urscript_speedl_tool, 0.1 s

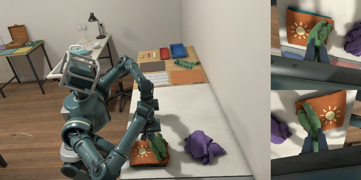R -30 750 781, 2 96 26, -100 2 3, 10. L -25 750 903, 1 99 -11, 100 -1 -2, 8. Base. Camera 950, -7 51 86, 99 14 0

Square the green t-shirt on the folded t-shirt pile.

speedl(in_tool([-0.017, -0.085, -0.064, 0.00, 0.00, 0.00]), a=5) # right
rq_move(243) # right
speedl(in_tool([-0.008, 0.089, -0.067, 0.04, 0.01, 0.00]), a=5) # left
rq_move(245) # left
set_base([0.000, 0.000, 0.00])
